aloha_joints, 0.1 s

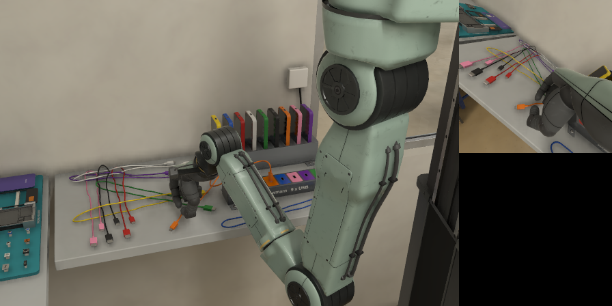R joints 56 3 121 0 -86 12, 378 -393 886, 11 5 -99, 42 -91 0, 6, tips 23 39 129, 24 75 131, 8 53 89, -13 48 80. Torso joints 645. Camera 285 672 1612, -2 -88 -47, -100 2 -1
[0.975, 0.047, 2.109, -0.006, -1.497, 0.206, 0.05, 0.023, 0.039, 0.129, 0.024, 0.075, 0.131, 0.008, 0.053, 0.089, -0.013, 0.048, 0.080, 0.645]

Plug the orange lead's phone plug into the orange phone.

[0.994, 0.052, 2.092, 0.043, -1.487, 0.139, 0.05, 0.023, 0.038, 0.129, 0.024, 0.075, 0.130, 0.008, 0.053, 0.089, -0.013, 0.048, 0.080, 0.645]
